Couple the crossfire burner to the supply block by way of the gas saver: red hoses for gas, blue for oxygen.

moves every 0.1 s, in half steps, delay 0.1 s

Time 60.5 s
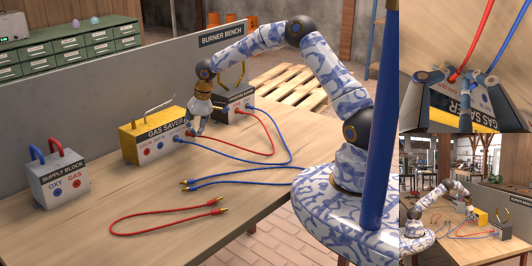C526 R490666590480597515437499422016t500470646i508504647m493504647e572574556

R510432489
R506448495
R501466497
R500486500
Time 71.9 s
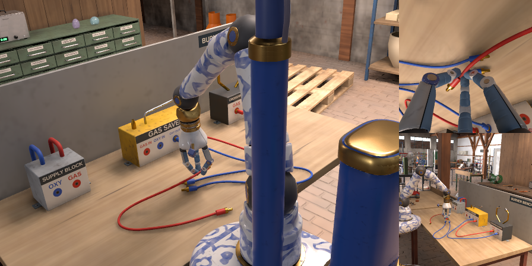C526 R490670530506600503412504547004t500481647i506501649m496501648e526557478

R455500536496438502500
R450500530497438503500t500512494i481492488m517492488
R447498524497438503500t500511495i482493490m516492490
R445498519497438503500t500508497i487495493m512495493
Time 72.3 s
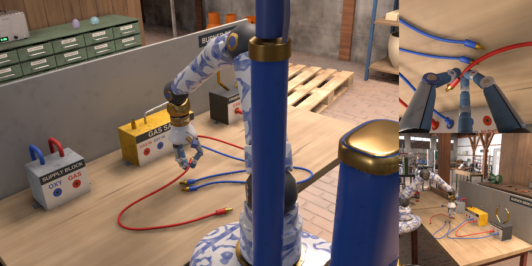C526 R480670538503600501400503501004t500481647i506501649m496501648e526563487

R441500512497440503500t500507497m511495494e494534536
R438500504498440505500e491534533
R437500496498442505500
R433500483498444505500
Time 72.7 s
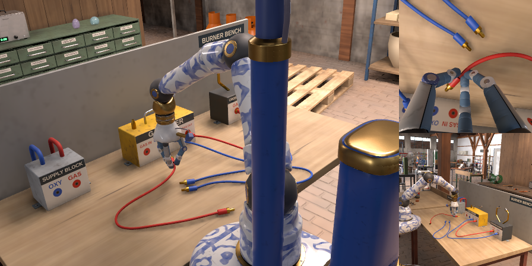C526 R467670541500600499410500456004t500481648i506501649m495501649e524571495

R429500469498448505500
R423500452500464504500
R420500436501480502500
R419500425
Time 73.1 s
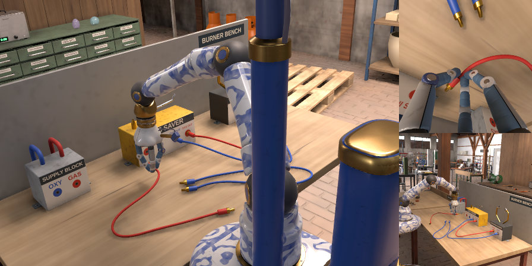C526 R451670534498600498432497426004t500481648i506501649m495501649e517575498

R421502420
R422502417
R420500418
R415500420e441516483
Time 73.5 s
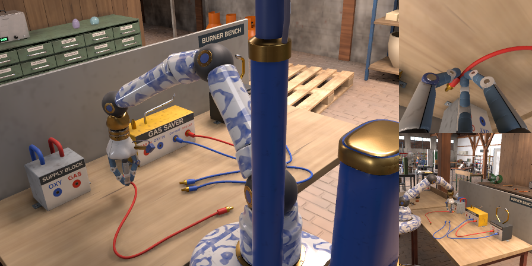C526 R433671517498600498435497424004t500481648i506501649m495501649e505575493

R415502431
R420502471499500503500
R427502509
R450502525t500508497m512495493
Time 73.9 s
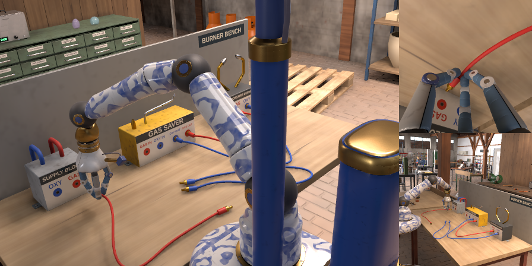C526 R414671504498600498435497424004t500481648i506501649m495501649e491581490

R473502523t500509496i485494492m514494492
R489500514t500508497i487494493m512495493
Ri487495493
R500498500
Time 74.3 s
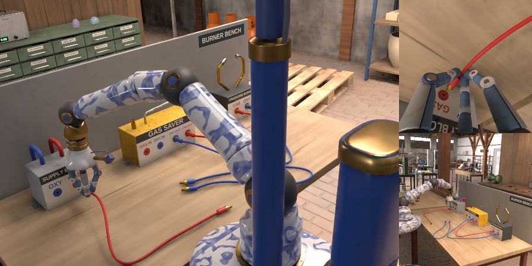C526 R407672508497600498435497424004t500481648i506501649m495501649e485587490

hold
hold
hold
R495500504500498500500
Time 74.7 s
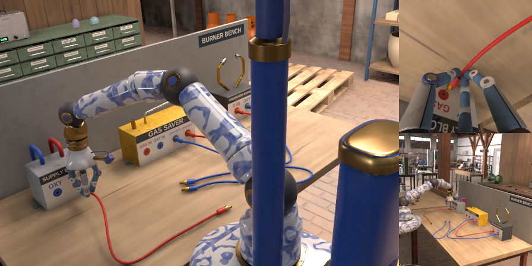C526 R407672509497600498435497424004t500481648i506501649m495501649e485587490

R492502510500496500500
R490504511500496500500
R492502510
R493500508500498500500
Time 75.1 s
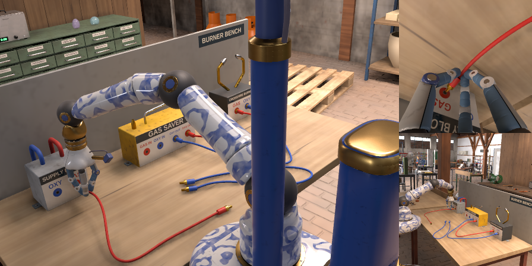C526 R405672510497600498437496423004t500481648i506501649m495501649e483589491

R494500507
R496500506
R495498504
R495496504
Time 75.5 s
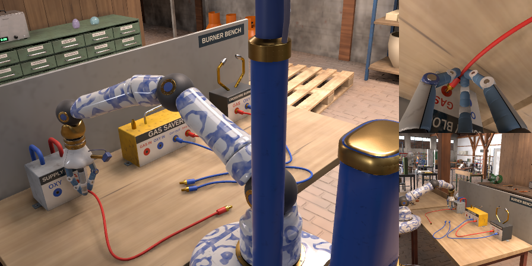C526 R404672512497600498437497422004t500481648i506501649m495501649e482591491

R495496504
R497496503
hold
Rt500509496i485494491m514494492
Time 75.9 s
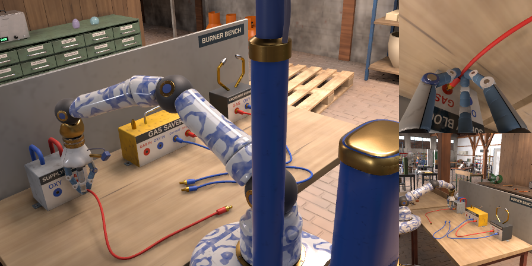C526 R403672513497600498437496422004t500481648i506501649m495501649e481592490

Rt500510495i484493490m515493491
R499500503501500502500t500513494i480491487m519491488
R497500503509500509500t500519490i473487480m526486480
R496500506518500516500t500524487i468484474m531484474
R495500509523502520500
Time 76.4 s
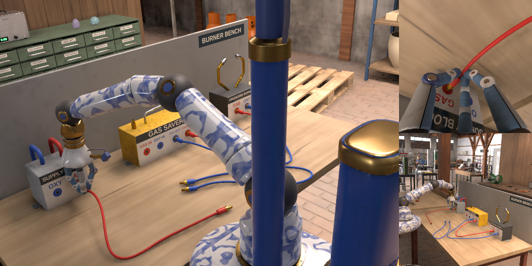C526 R403672513495600500437497422003t500481647i506501649m496501648e482590490

R492500512523502522500
R491500515516500517500
R489498518i468485474
R487500524
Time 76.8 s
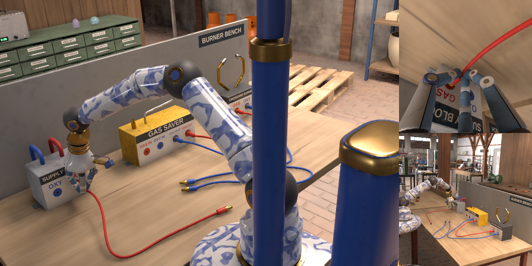C526 R402672514482597514437500422002t500482647i506500649m497501648e487582488

R485500525m528483475
R487498524t500518491i471488480m523485481
R485498520t500514492i471490481m518487484
Rt500510495i473492484m514489489
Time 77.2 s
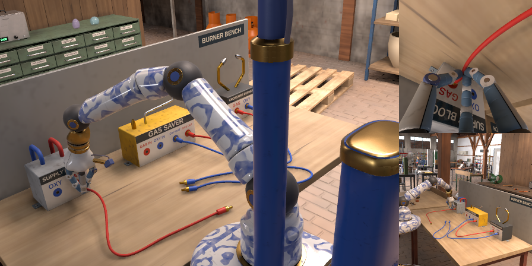C526 R401672516482597515437500423003t500485646i511499650m502502646e487583489

R492504510t500507497i476494487m509491493
R497506503t500502500i480496491m503495498
R501506497
R506506493
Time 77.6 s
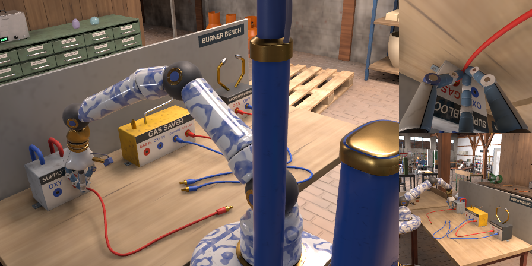C526 R401671516481597515437500423004t500486645i513500651m504501645e487583488

R507506490
R507506490m506497496
R507504492
Rt500505498i482493490m508497495
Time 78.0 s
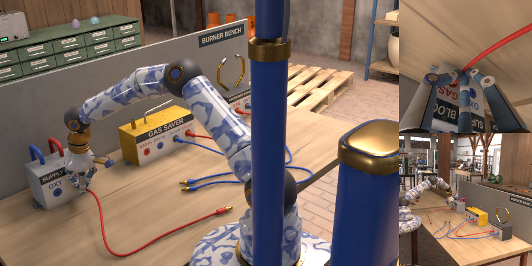C526 R401672515481597516437500422002t500485646i509502651m500498646e488581488

Rt500506497i481492489m510496494
R505504496i480491488m511496493
Rt500507496i479491487m512495492
Rt500492500i497501497m497504500
Rt500489500i503505500m495505501
Rt500487502i503504500m496506501
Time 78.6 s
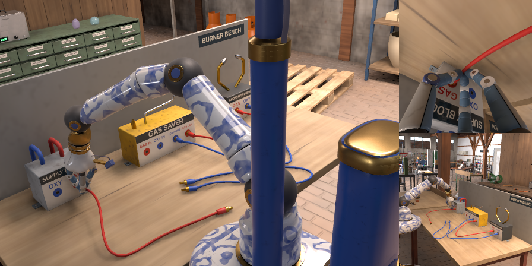C526 R402672514480597516437500422002t500484645i508502650m498498646e488581488

Rt500491501i500500498m497505500
Ri498499498
Ri497498497
hold
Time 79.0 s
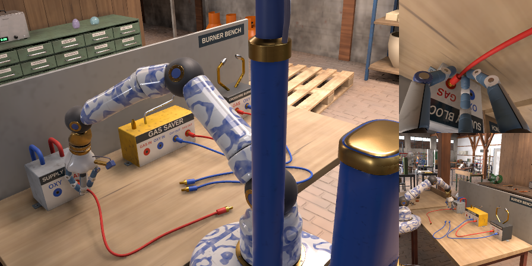C526 R402672514481597515437500422015t500470647i509505648m493504646e488581488

hold
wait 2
R506488495
R515476489
R533464480497508499500
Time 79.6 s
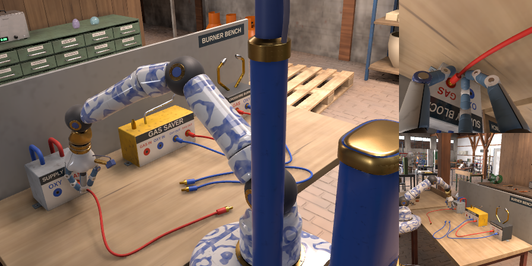C526 R403670513481597515437500422015t500470647i507504647m492504646e489580487

R553458476496518500500e545452484
R577466476495530503500
R591480478492540506500
R597490482492546510500
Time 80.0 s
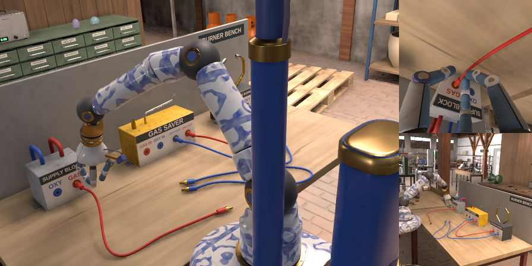C526 R416663508481597516425496434015t500470647i507504647m492504646e498569483

R596498484492550512500
R593502486491552515500
R588502486492552517500
R587500488492554517500
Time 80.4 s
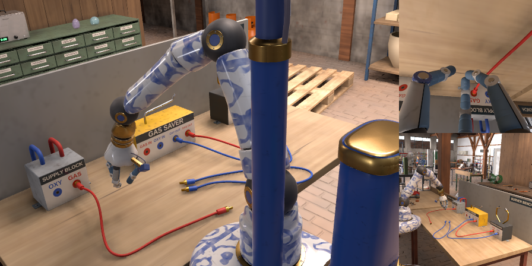C526 R436662504476595519407484467015t500470647i507504647m492504646e512556472

R585500487492556517500
R583500488491556513500
R583500488488554508500
R581500489484554503500
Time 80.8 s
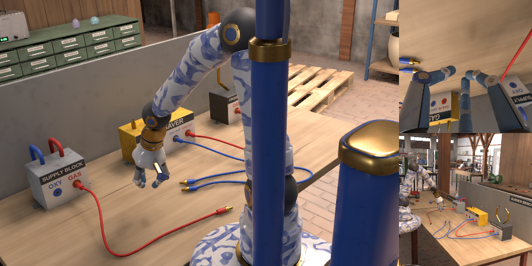C526 R455662502474594524405471508015t500470647i507504647m492504646e521548456

R580500487481556498500
R578500488479554492500
R579500490479552488500
R580500492481552487500
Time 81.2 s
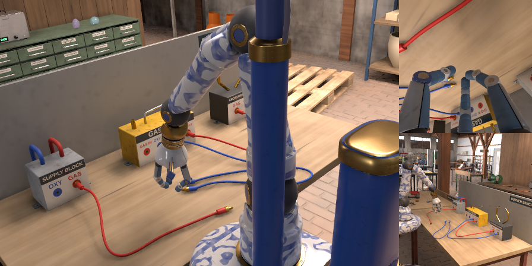C526 R473662499485597519417477550015t500470647i507504646m492504646e525546446

R581502489481552487500
R586510487483550486500
R587518488487548486500
R581524489491540491500
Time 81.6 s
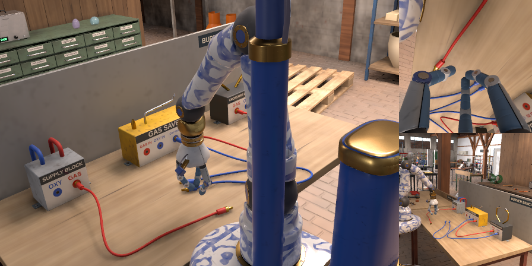C526 R491664496499600509441492580015t500470647i507504646m492504646e527545442

R568528491495530494500
R548524493497520495500
R530516497500512496500
R514506498
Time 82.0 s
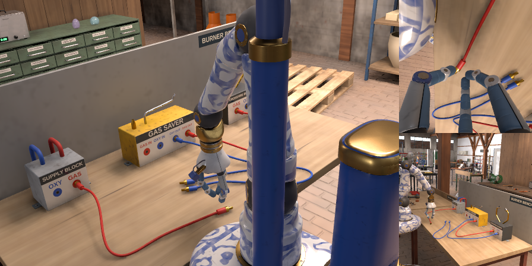C526 R505669494505600505459497591015t500470647i507504646m492504646e528545443

hold
R500500500500500500500
hold
R498502501
R489512501
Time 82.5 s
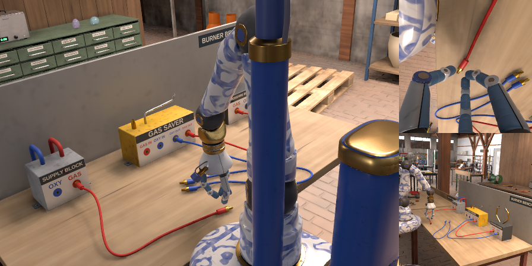C526 R506670493505600505460497592015t500470647i507504646m492504646e528545443

R482526499500502500500
R478546499500504500500
R476558500
R483548501500502500500
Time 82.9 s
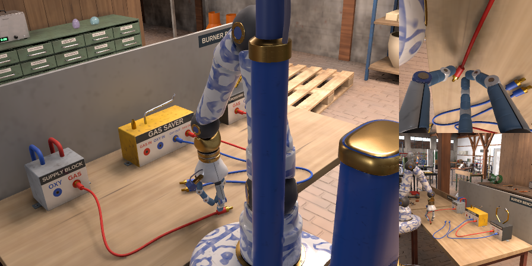C526 R502678494506600505462497592015t500470647i507504646m492504646e527547452

R493530499
R499512498
R500504500t500499501
Rt500498501i500500501
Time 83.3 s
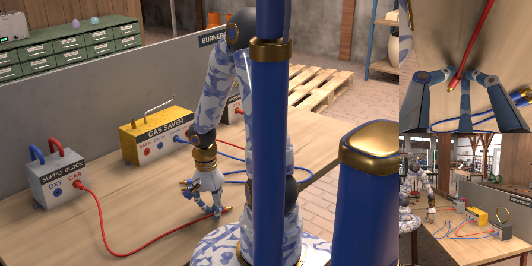C526 R500683493506600505462498593015t500471646i507504646m492504647e524549461

hold
Rt500501500i498499500m502499500
Rt500504500i497498500m504498500
R502502499
hold
Rt500504501i495498500m506497499
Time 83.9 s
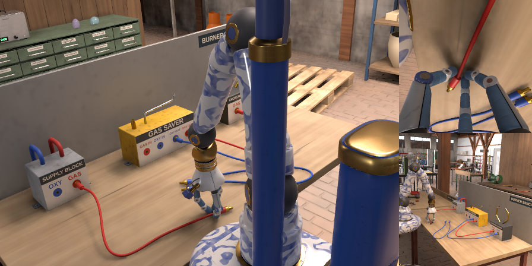C526 R500683494506600505462497593011t500474646i506503647m493503648e524549461

Rt500504501m507497499
R504504500t500505500i494498499
Rt500506500i495498499
Rt500506500
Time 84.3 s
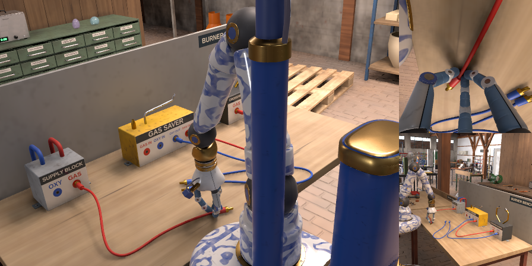C526 R500682494505600505463497593007t500479647i506502648m494502649e525549460

R504506498t500506499
R504504498t500507499
R504498498t500506498i492496496m510496495
R504486498t500510496i486493492m516492491
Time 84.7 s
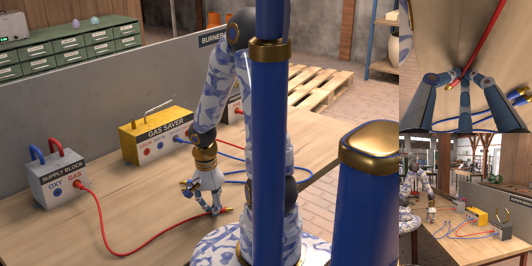C526 R500682494505600505463497593005t500482648i506502649m494503650e525549460

R503466501t500514493i480489487m520489486
R502452499t500511495i484492490m516491490
R500456500t500508496i488495493m512494493
R500470500t500509496i486494492m513493492
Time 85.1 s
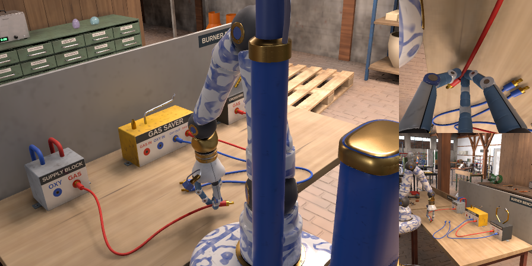C526 R501675493506600505462497593003t500482648i505501649m495502649e527547452

R501486502t500510495i485493491m515492491
Rt500511495i483492490m516491490
Rt500512495i482491489m518491489
Rt500514494i481491488m519490488
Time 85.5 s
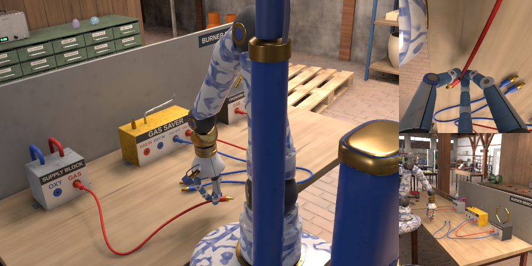C526 R500672494506600505462497593004t500482648i505501649m495502649e527546448

R501498502i480491487m520490487
R501494511500494500500t500514493
R501490522500488500500
R502484539498476501500
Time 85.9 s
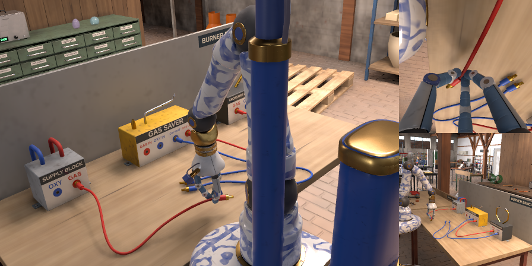C526 R501671495506600505460497591003t500482648i505501649m495502649e527546448

R502480556498464501500
R496480568499454503500e514506535
R489482567499448503500
R478488563501444502500
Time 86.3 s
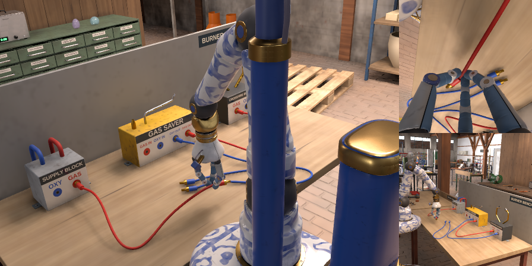C526 R500667508502600505435498576003t500482648i505501649m495502649e529547453

R469496556501442502500
R463500552502440504500
R460502547503440503500
R457502544503438503500t500513494i481491488m518491488
